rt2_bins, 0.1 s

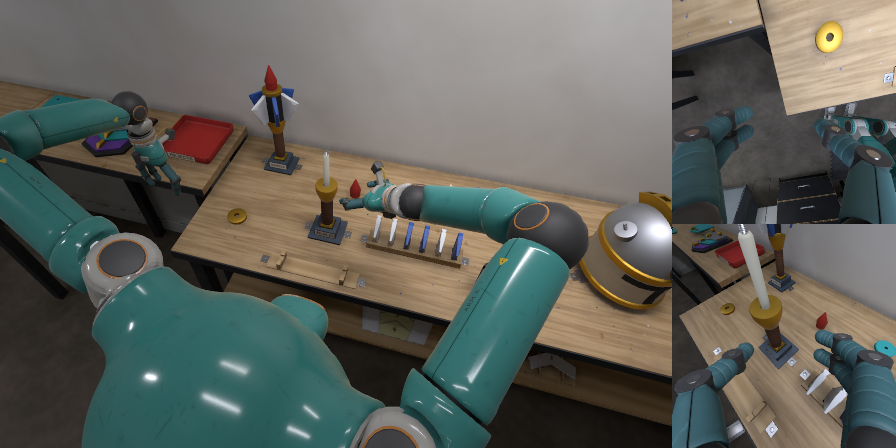R 546 108 227, 33 73 -60, 90 -44 -3, 67, tips 0 -43 146, 12 42 147, -12 42 147. L 333 574 198, 1 0 -100, 0 -100 0, 68, tips 0 43 146, 12 -42 147, -12 -42 147. Base. Camera -74 -215 948, 54 34 -77, 53 -85 0

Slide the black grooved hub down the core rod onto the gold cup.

0 131 107 128 118 134 103 118 128 128 128 128 128 128 128 128 128 128 128 128 128 128 128 118 128 128 128 128 128 128 128 128 128 128 128 128
